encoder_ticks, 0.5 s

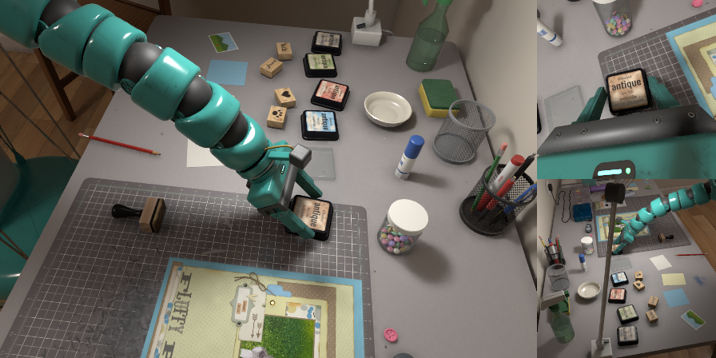R joints -13 20 13 2 22 -10 -12, 877 -285 25, 67 -9 -74, -13 -99 0, 74. Torso joints 726. Camera 824 -675 592, -3 62 -78, 99 10 4
1900,2272,2195,2075,2302,1934,1908,74,726

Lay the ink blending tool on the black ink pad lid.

1811,2249,2252,2100,2372,1912,1927,84,725
